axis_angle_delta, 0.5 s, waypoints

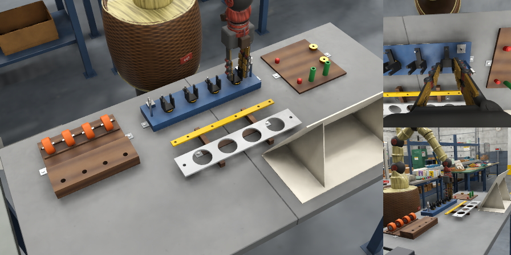R 494 -29 72, 0 0 -100, 24 97 0, 36. Camera 1237 -832 992, -53 43 -73, 67 74 -5

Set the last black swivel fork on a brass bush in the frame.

position: 0.0 0.0 0.0; rotation: 0.93 0.27 -0.25 0.4; gripper: 4.6
